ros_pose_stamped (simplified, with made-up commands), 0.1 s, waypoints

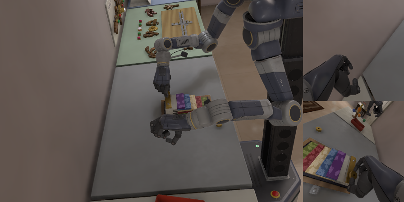R 442 7 70, 0 0 -100, 18 98 0, 12, tips 18 28 106, 18 65 108, 7 45 63, -10 43 56, -22 42 51. L 468 437 192, 53 10 -84, -82 29 -49, 18, tips 17 -24 107, 17 -70 108, 6 -44 74, -10 -40 66, -21 -39 60. Base. Camera 390 1211 944, 9 -80 -60, -99 -1 -14
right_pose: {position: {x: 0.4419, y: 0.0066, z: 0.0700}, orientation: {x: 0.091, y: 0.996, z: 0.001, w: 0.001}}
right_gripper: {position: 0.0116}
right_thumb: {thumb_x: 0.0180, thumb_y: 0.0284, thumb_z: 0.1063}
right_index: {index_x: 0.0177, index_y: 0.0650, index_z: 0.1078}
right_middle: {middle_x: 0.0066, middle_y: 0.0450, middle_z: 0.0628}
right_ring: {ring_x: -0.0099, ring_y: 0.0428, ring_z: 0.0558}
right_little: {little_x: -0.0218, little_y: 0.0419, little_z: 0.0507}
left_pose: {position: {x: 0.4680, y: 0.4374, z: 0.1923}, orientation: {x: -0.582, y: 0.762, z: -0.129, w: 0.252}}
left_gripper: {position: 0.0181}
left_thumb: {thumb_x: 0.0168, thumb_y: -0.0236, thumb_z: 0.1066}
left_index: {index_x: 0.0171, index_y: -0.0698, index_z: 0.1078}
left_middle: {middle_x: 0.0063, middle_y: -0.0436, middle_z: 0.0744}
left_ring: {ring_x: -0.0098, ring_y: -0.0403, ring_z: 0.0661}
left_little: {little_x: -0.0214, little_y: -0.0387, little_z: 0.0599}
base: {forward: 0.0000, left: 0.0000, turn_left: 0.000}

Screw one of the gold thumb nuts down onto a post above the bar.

right_pose: {position: {x: 0.4419, y: 0.0066, z: 0.0645}, orientation: {x: 0.092, y: 0.996, z: 0.002, w: 0.001}}
right_gripper: {position: 0.0000}
right_thumb: {thumb_x: 0.0178, thumb_y: 0.0342, thumb_z: 0.1036}
right_index: {index_x: 0.0187, index_y: 0.0587, index_z: 0.1046}
right_middle: {middle_x: 0.0066, middle_y: 0.0442, middle_z: 0.0633}
right_ring: {ring_x: -0.0102, ring_y: 0.0422, ring_z: 0.0559}
right_little: {little_x: -0.0214, little_y: 0.0419, little_z: 0.0507}
left_pose: {position: {x: 0.4679, y: 0.4383, z: 0.1931}, orientation: {x: -0.584, y: 0.761, z: -0.132, w: 0.250}}
left_gripper: {position: 0.0178}
left_thumb: {thumb_x: 0.0169, thumb_y: -0.0237, thumb_z: 0.1068}
left_index: {index_x: 0.0169, index_y: -0.0694, index_z: 0.1070}
left_middle: {middle_x: 0.0063, middle_y: -0.0431, middle_z: 0.0729}
left_ring: {ring_x: -0.0099, ring_y: -0.0402, ring_z: 0.0657}
left_little: {little_x: -0.0210, little_y: -0.0388, little_z: 0.0595}
base: {forward: 0.0001, left: -0.0002, turn_left: 0.000}
